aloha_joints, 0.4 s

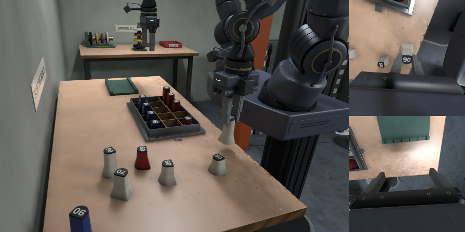R joints 8 6 -20 111 -19 56 -17, 341 -401 182, 0 0 -100, -1 -100 0, 110. L joints -17 16 -11 139 -34 32 -42, 283 191 95, 0 1 -100, -98 -19 0, 23. Torso joints 436. Base. Camera 644 700 364, -34 -85 -41, -93 35 5
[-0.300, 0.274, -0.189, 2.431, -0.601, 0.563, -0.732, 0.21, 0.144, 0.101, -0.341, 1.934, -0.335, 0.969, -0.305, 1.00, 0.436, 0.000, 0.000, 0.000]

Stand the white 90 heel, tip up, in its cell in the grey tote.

[-0.517, 0.277, -0.074, 2.248, -0.416, 0.819, -0.306, 0.00, 0.144, 0.102, -0.341, 1.933, -0.335, 0.969, -0.304, 1.00, 0.436, 0.000, 0.000, 0.000]
